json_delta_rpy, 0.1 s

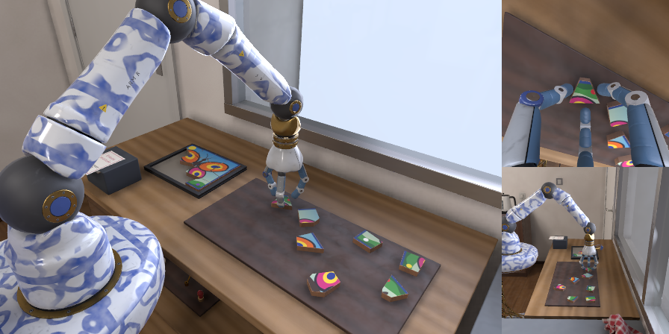R 568 -54 37, 0 0 -100, -4 -100 0, 43, tips 0 -30 147, 26 14 147, -25 15 147. Base. Camera -54 -512 576, 64 58 -51, 67 -74 -2

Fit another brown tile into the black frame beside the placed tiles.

{"arm": {"position": {"x": 0.1, "y": 0.4, "z": -1.6}, "grip": 0.31}}
